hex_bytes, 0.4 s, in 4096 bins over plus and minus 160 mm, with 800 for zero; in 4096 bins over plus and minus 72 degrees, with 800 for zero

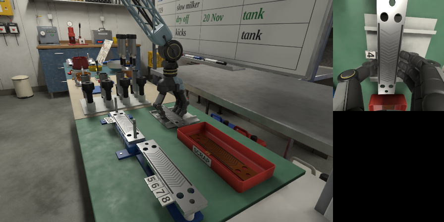R 24 348 784, 3 100 2, 88 -4 48, 52, tips 0 -39 175, 30 36 178, 0 36 178, -30 36 178. Base. Camera 380, 1 40 92, 100 -1 0

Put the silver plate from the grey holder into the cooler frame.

7F98174CC800800800C1A800800800800800800800800800800800800800800800
